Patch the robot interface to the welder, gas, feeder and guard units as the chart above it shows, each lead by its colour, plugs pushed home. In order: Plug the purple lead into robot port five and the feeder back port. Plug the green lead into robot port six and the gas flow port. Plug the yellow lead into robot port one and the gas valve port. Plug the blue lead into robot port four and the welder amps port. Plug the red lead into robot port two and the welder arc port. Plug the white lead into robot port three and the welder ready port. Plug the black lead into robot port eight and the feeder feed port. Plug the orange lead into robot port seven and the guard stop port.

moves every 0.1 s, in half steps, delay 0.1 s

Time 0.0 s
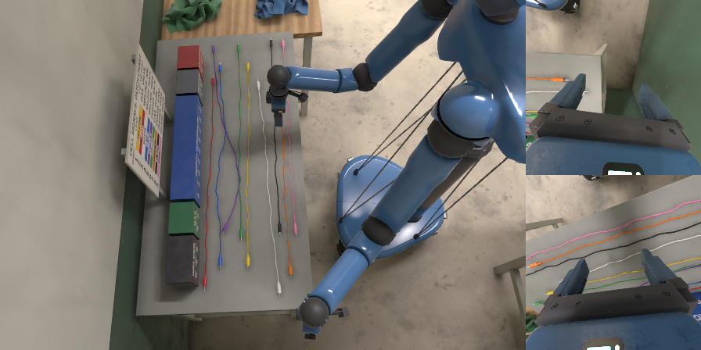C567 R498846455500600500490500401094e573811468 L517846270500600500490500401094e569805329

hold
B501500500
B504500501
R500500500 B509499503
L498500500 B514498505
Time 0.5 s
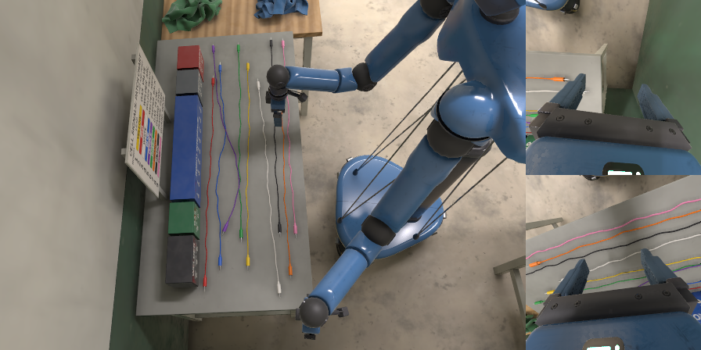C567 R495845454500600500490500400094e571811468 L516846270500600500490500400094e567805329

B518498506
B522498506
B525497507
B528497509
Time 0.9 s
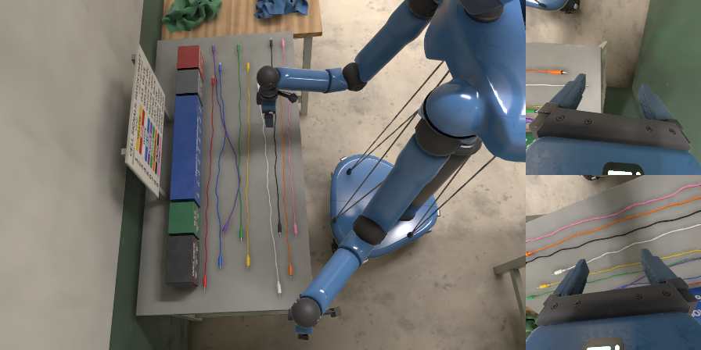C567 R484846454500600500492500400094e561811469 L509846270500600500492500400094e560805330

B530497510
B533497510
B534497511
B535496512
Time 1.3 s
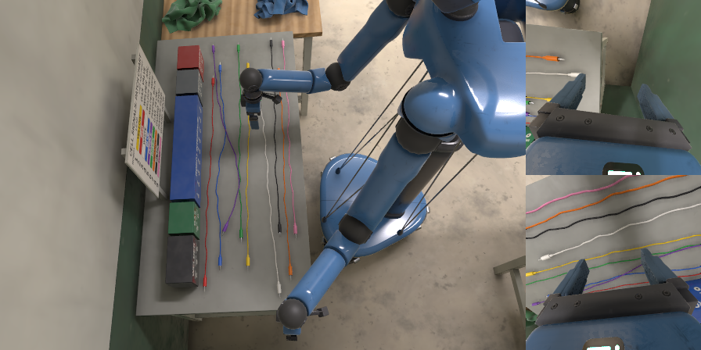C567 R469846452500600500496500400094e545811469 L500846269500600500496500400094e549805331

B536496511
B536496511
B535497511
B534497511
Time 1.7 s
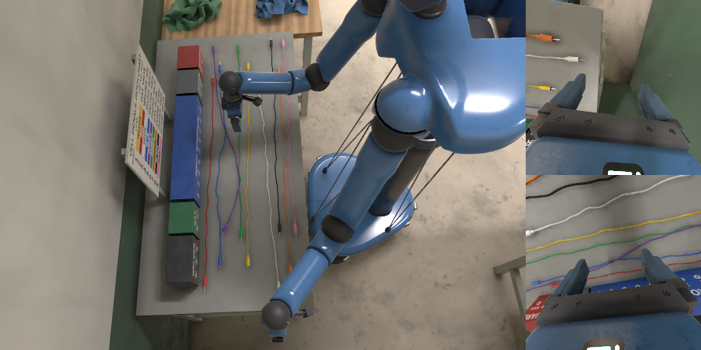C567 R454846450500600500499500400094e528811469 L490846268500600500499500400094e536805331

B533497510
B530497510
B527497509
B524497507
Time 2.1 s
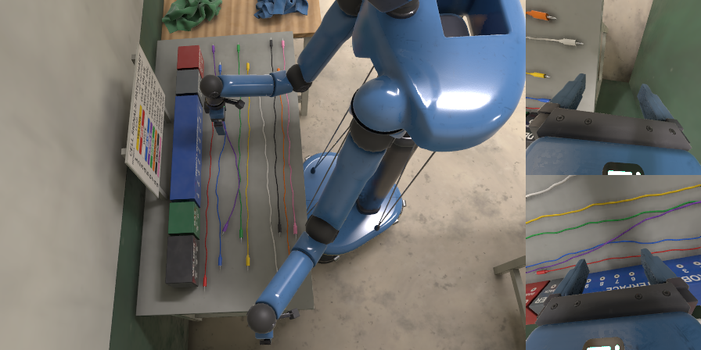C567 R439846447500600500502500400094e513811469 L481846267500600500502500400094e526805331

B521498506
B516499505
B512499504
B508499503
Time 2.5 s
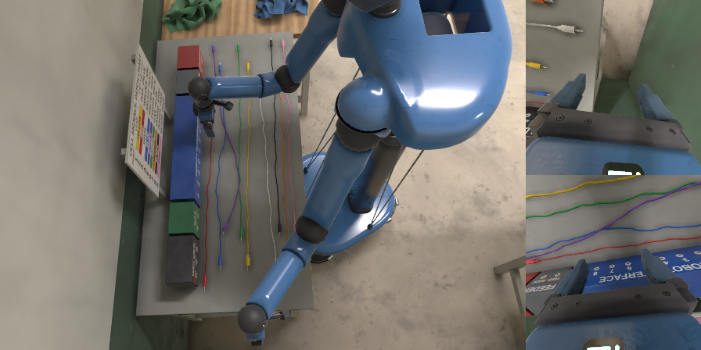C567 R432846446500600500503500400094e505811469 L476846266500600500503500400094e519805331

hold
hold
hold
hold
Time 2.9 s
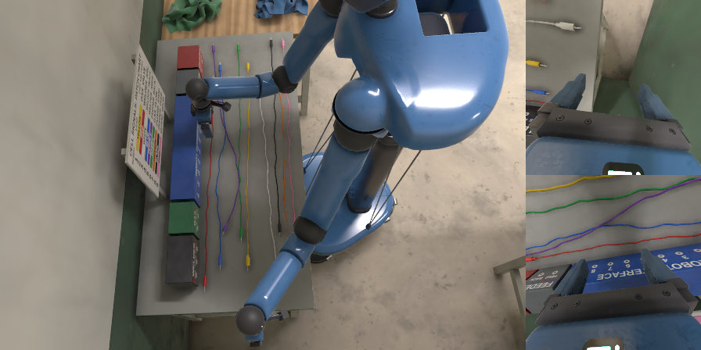C567 R431846445500600500503500400094e504811469 L476846266500600500504500400094e519805331

hold
hold
R501502514500504500460 L497502508500498500460
R507504532500508502460 L494504521500496500460
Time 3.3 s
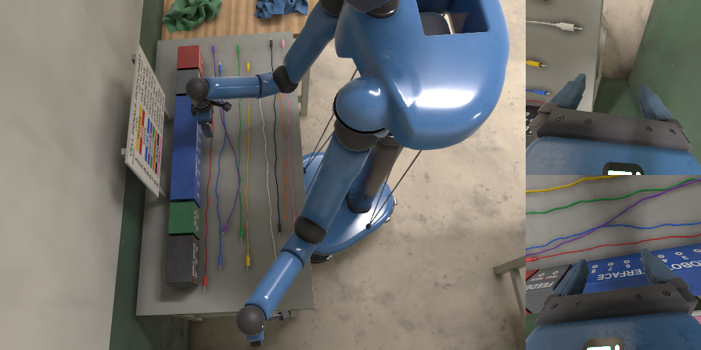C567 R431846446500600500502500400094e504811469 L476846266500600500504500400094e519805331

R513508559500514502460 L488506541502490502460
R515512583500520502460 L481510558504486502500
R515514599500526504460 L476514572504480504460
R511516605501532506471 L473516583504476504460
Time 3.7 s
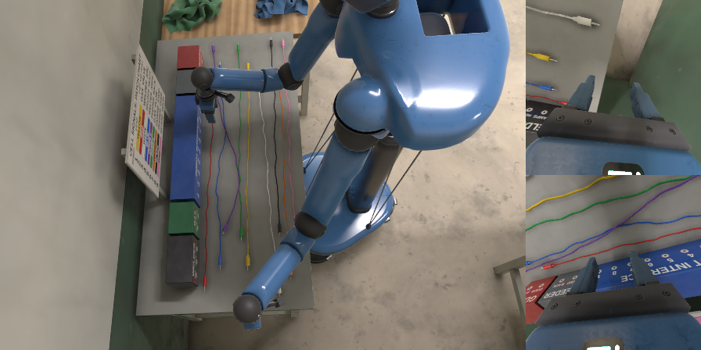C567 R434849466497600500484500401037e510814476 L471849280498600502517503402043e520809339

R507516604503536506500 L471514583506472503473
R505512598502538504500 L473514579507470505500
R500510590502538504500 L474514575507468505500
R497510585503538506500 L476512570507468505500
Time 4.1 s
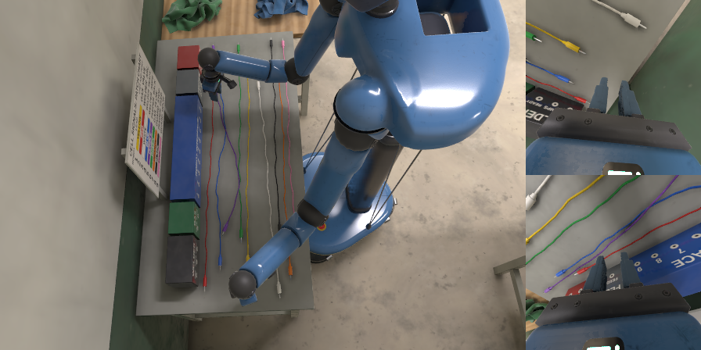C567 R435852487494600502457499410028e514816482 L465852298493600505540508409023e523814349

R497510585505538506500 L476510568505470506500
R497510585504538504500 L476510568505470508500
R495508583504536504500 L478512568505468508500
R495508583504536504500 L478512568505468508500
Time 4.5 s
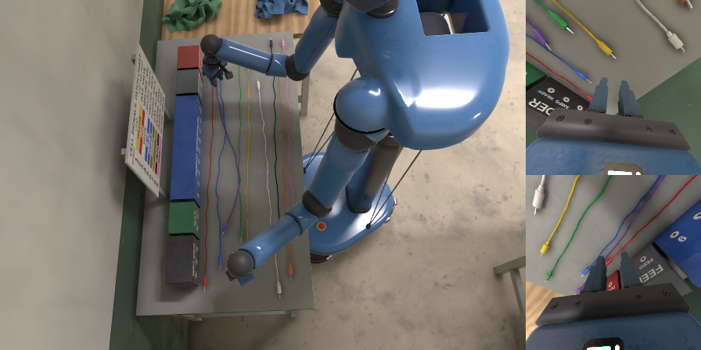C567 R434854506492599507433500426028e514816486 L460854313487599506560513421023e527817357

R497510585504538504500 L476510568505470508500
R497510585506538503500 L476510566503470508500
R495508583506538503500 L476512568503468508500
R495508585506538503500 L476514570503468508500
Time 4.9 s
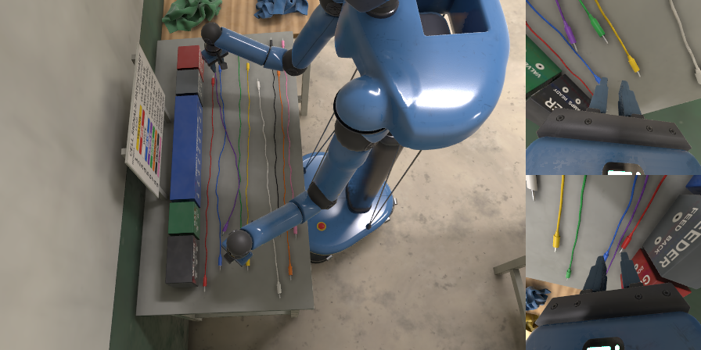C567 R433856525493599513414500449028e512815491 L454857328480598504576518438023e532819365

R492512589506538503500 L474518575503470508500
R488516591506538503500 L475520577503470508500
R480520594506536501500 L476522572501474508500
R472522595504532502500 L478522564501478506500
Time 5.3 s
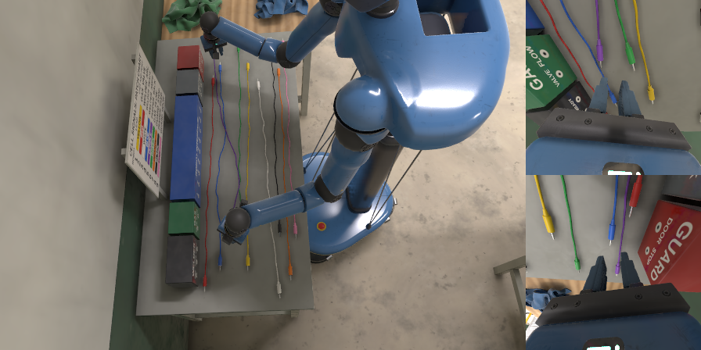C567 R430860543495598518404500472028e505811499 L450861343475597500586522454023e538820370

R471520579504524502500 L484518548500486504500
R475518556504516502500 L489514531500492502500
R483510534502508502500 L493508517
R491504517 L499504506502498502500
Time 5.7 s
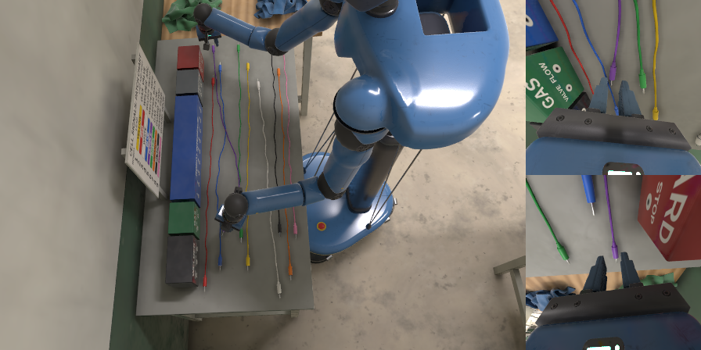C567 R425864556497598520401500486028e497804506 L447864351474596498589523460023e539820371

R497500506502502500500 L500500502
R498500502 L500500502
hold
hold
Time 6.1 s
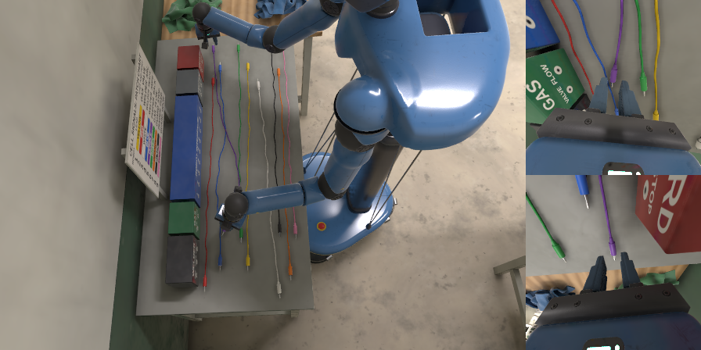C567 R425864557498598521401500487028e496803507 L447864351473596499589525461023e539820371

hold
R502508500500502502500 L498508502500496500500
R502520498500506502500 L498520502498494500500
R502532498498506500500 L496530504498492500500
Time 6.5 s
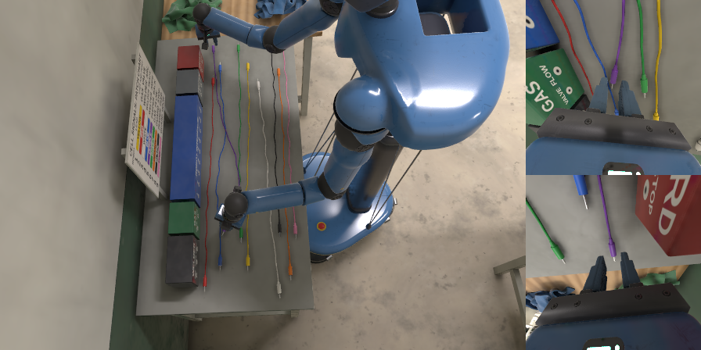C567 R425866557497598521401500489028e496803507 L446867351473596497590524463023e539820372

R500536498498506500500 L495536507500492500500
R500532500 L494532505
R500526500 L496524502
R500514500 L496514500
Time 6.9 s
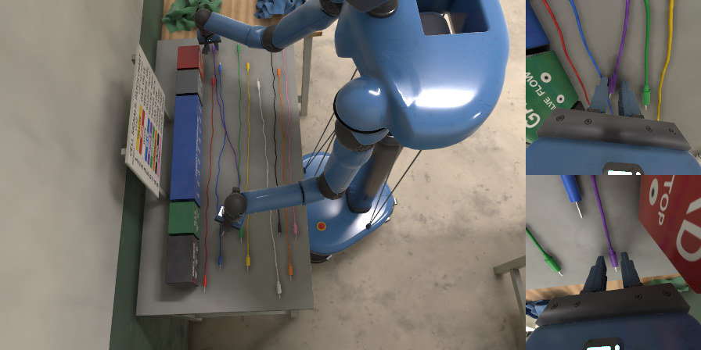C567 R425874557498598520400500491028e495802507 L445874352473596496591524466023e539820372

R502506500 L498506500
R500502500
hold
hold
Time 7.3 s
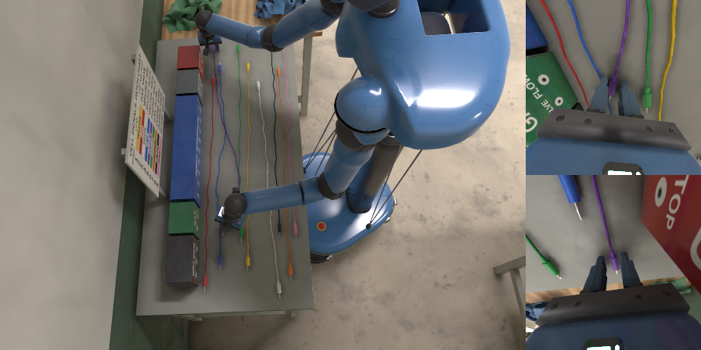C567 R425874557498598520400500491028e495802507 L445874352473596496591524466023e539820372

R498500498500500500472 L500504500500500500477
hold
hold
hold
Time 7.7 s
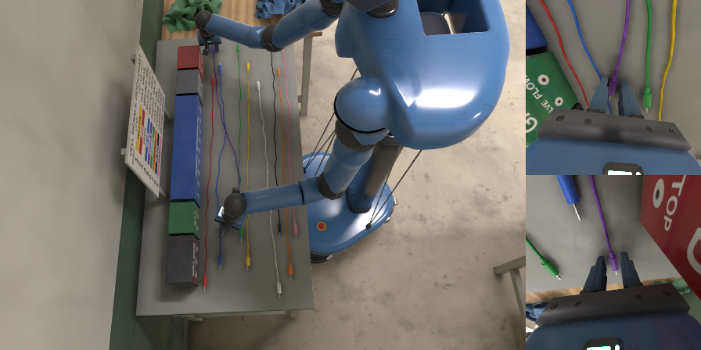C567 R425875557498598520400499491023e495802507 L445874352473596496591524466012e539820372

L498502498
hold
hold
hold
R500486498 L502494500
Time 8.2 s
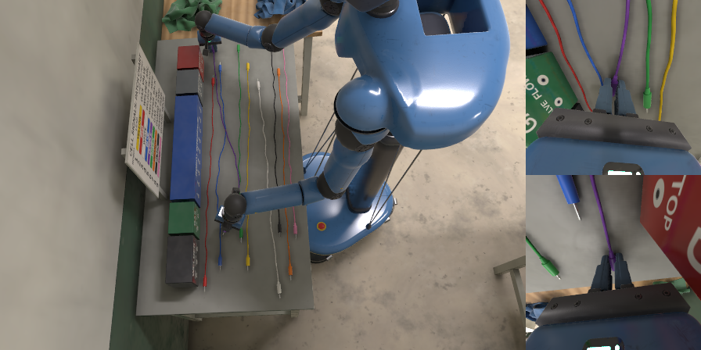C567 R425875557498598520400499491012e495802507 L445874352473596496591524466011e539820372

R502470496 L506482501
R505448490 L510460505
R513434483500496500500 L517444509500502500500
R530438475500488500500 L516442523500506498500
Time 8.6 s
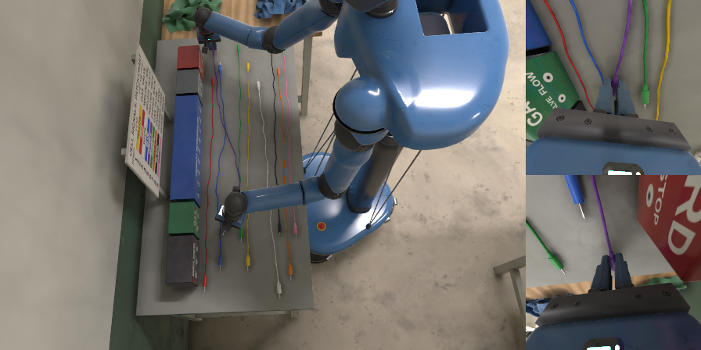C567 R425866555497598520400499491012e498805505 L446868353473596496591524466011e541820372

R549456466500478498500 L509450539500512496500
R557474459500470498500 L501464560498522496500
R556488457500466500500 L495478575497528494500
R546496458500464500500 L493488577497530494500
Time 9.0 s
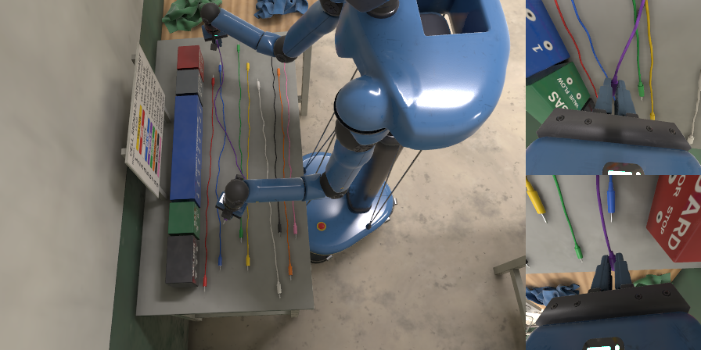C567 R435857547493598520404499473012e511813498 L448858364475597498586521455011e539820373

R533498459500464498500 L492494571497530494500
R517500460498464498500 L492498567497532494500
R507502461498462498500 L492500565497532494500
R501502462500462500500 L493500563498530496500
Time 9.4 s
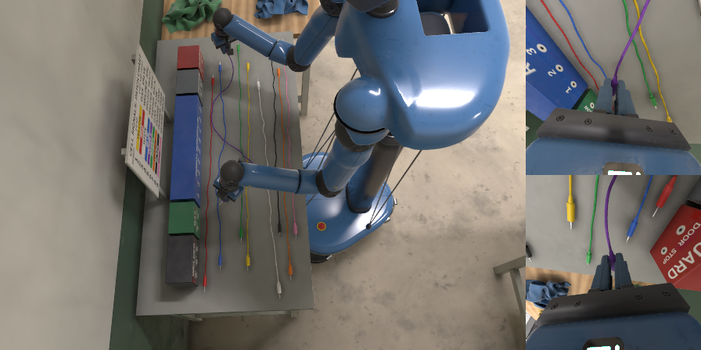C567 R441857538489598517415499447012e518816493 L446857379479598501574516435011e535820374

R499502462500464500500 L493500561498530496500
R499502462500464500500 L495500559495532494500
R497500464500464500500 L493500559496532496500
R497500464498464498500 L493502561496530496500
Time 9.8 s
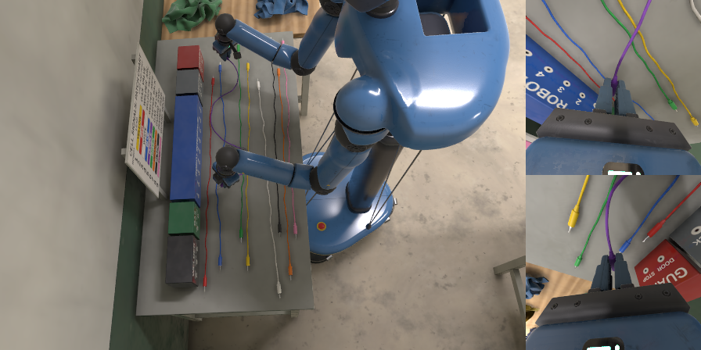C567 R441857530484598514433500425012e522818490 L445857393483599502557511418011e530819377

R497502464498464498500 L493500561496530496500
R497502464500464500500 L493500559494532499500
R497500462500464500500 L493502559494532499500
R497500462500464500500 L491504557496530498500
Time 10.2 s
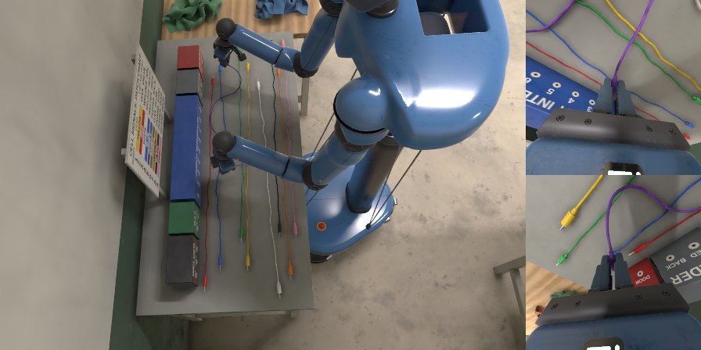C567 R440858522482598508457500410012e524818488 L443858406485599501536506407011e525818381

R495504462498464500500 L487504555496528498500
R489508463498466500500 L481510554496526498500
R483512463500468500500 L473514553496524498500
R475518462500472500500 L466518545496520500500
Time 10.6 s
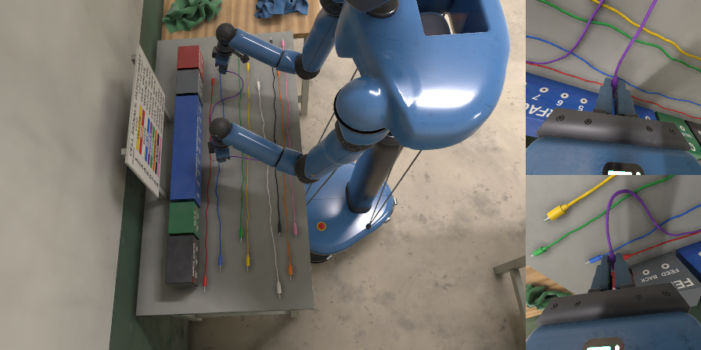C567 R438859514481598503482499402012e524818487 L439860418487599500516502401011e518815387

R466522461500474500500 L463520537498516500500
R465524465500480500500 L468518527498512500500
R467522473500486500500 L476512518
R478514482500492500500 L485508509500504502500
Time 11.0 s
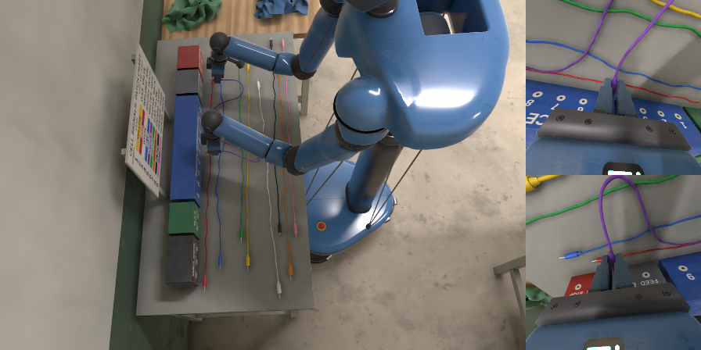C567 R431864506481598500500500400012e519817487 L432864426487599499504499400011e511811391

R487506491498496502500 L494504505
R496502496 L498500502
R498500498 L498500502
hold
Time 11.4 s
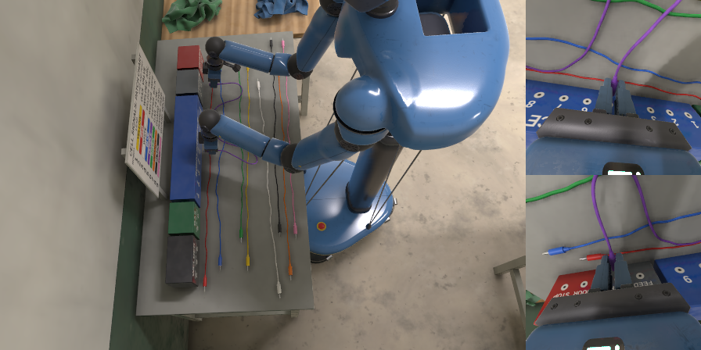C567 R429866504480598498503499400012e518817487 L430865427487599499503500400011e510811392

R500500500
hold
hold
R500498500502500500500
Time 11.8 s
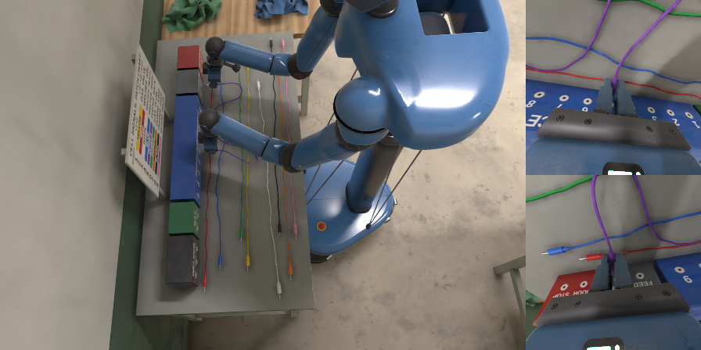C567 R428866504480598498503499400012e518817487 L430865427487599499503500400011e510811392

hold
R498500500 L498500498
R492500499 L492500497
R486500499502498500500 L488498497502500498500
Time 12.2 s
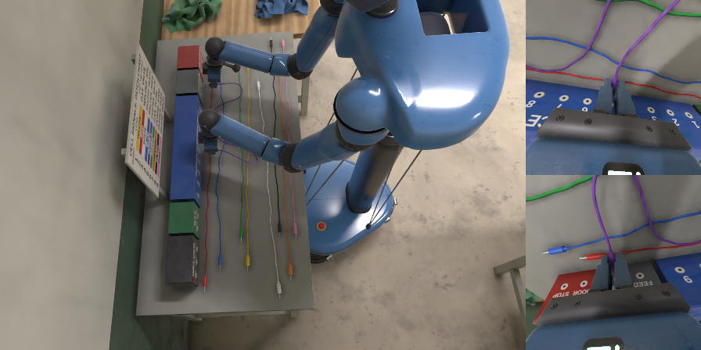C567 R428866504480598499503500400012e517816487 L430865427487599499503500400011e509810392

R486500499 L488498499
R486498499 L488500499
R486498499 L486500499
R486500499 L484498499
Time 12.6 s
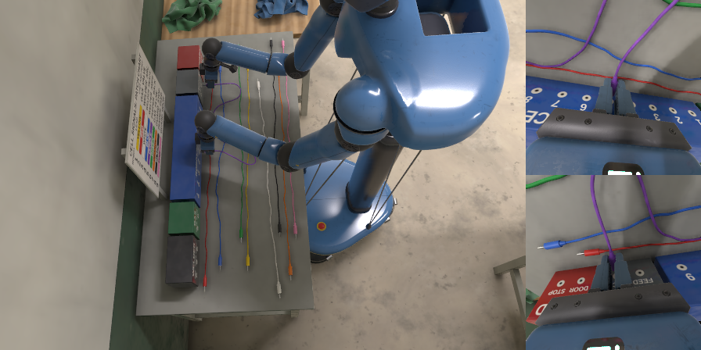C567 R425866504480598500504501400012e514815487 L427865427488599500503500400011e506809393

R482500500 L482498500
R476500498 L476500500
R470500499 L470500499
R470500499 L472500498
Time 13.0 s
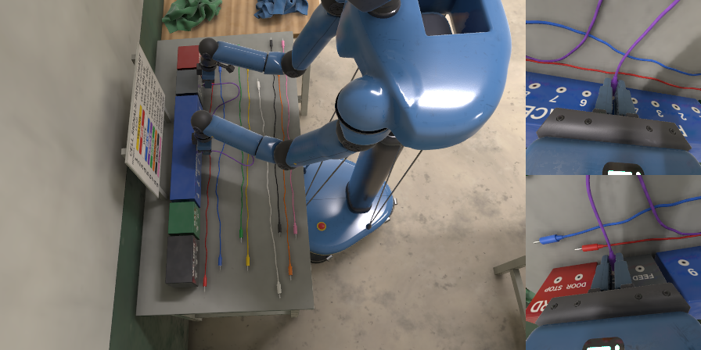C567 R422865504482598500504501400012e510814488 L424865427489599500503500400011e502806394

R470500499 L470500499
R470500501 L472500500
R476500500
hold
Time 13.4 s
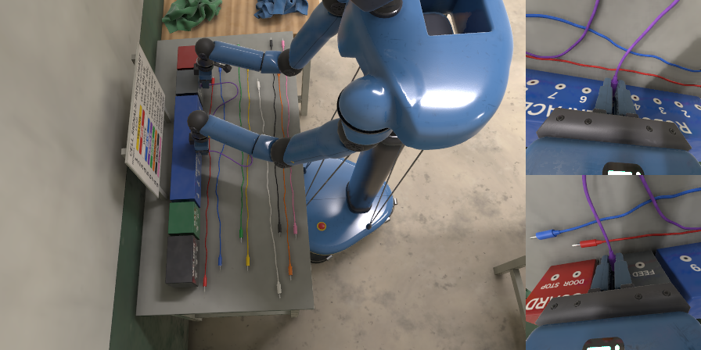C567 R420865504482598500503500400012e507813488 L423865427490599500503500400011e500805394

hold
R486500499 L486500499
R494500501 L494500501
R502500500 L502500500
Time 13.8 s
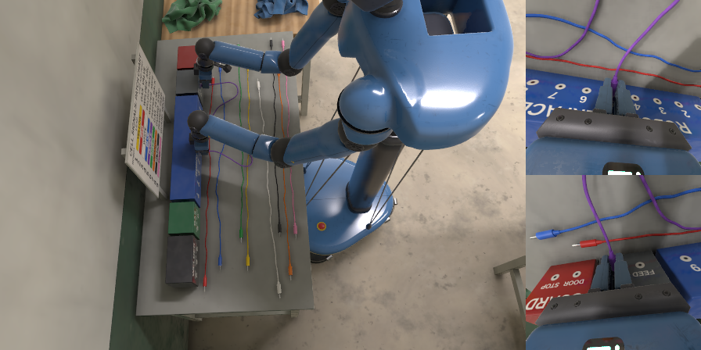C567 R420866504482598500504501400012e509814488 L423865427489599500503500400011e502806394

R506500499 L506500499
L506498499
hold
hold
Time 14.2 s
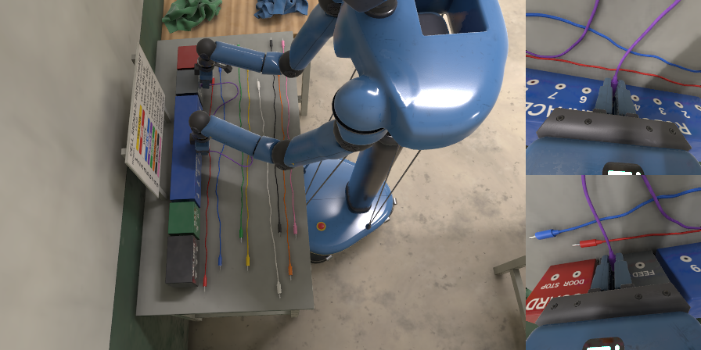C567 R420866504480598500504501400012e510814488 L423865427488599500503501400011e503807393

R504500500500500500515 L506498499498500500515
hold
L506498499500500500500
hold
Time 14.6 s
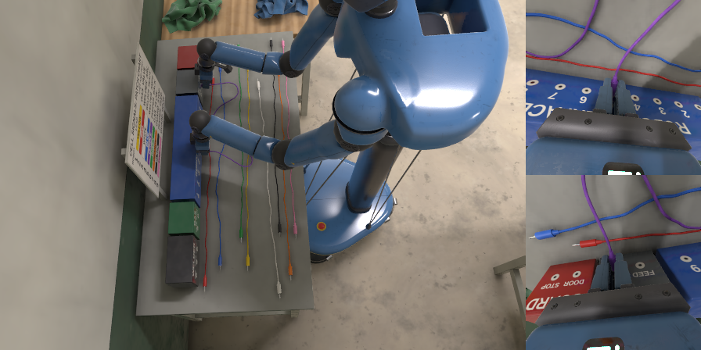C567 R421866503480598500504501400027e511814488 L423865427487599500503500400027e504807393

R502498500
hold
R502494500 L502494500
R506482499 L506482499
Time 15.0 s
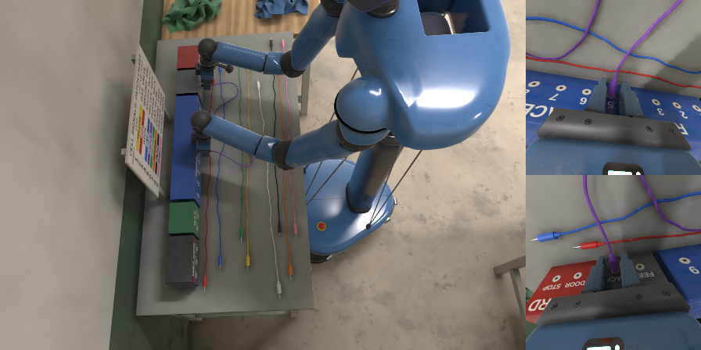C567 R421865503480598500504501400027e511815488 L424865426487599500503500400026e504808393

R517468507500504500500 L517468492500498500500
R532458517500508500500 L528460481500494500500
R543462532500516500500 L539466460500486500500
R548478546500526500500 L549482435500474502500
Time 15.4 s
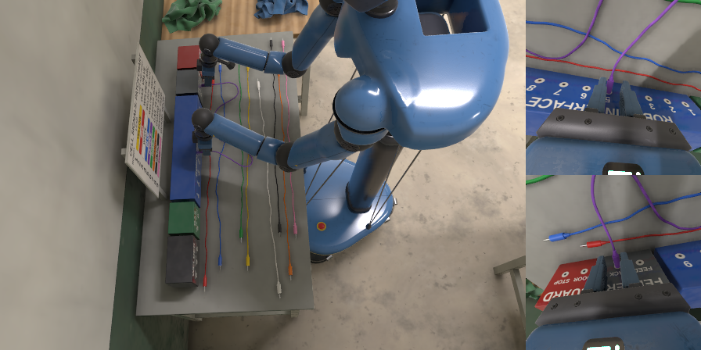C567 R427857508480598501497501400027e515816488 L429857422487599499508500400026e509811390

R547494552500534498500 L547496422498468502500
R536500549500538500500 L541502422498464500500
R526500544500538500500 L532504429500462500500
R520500540500536500500 L524502436498462502500
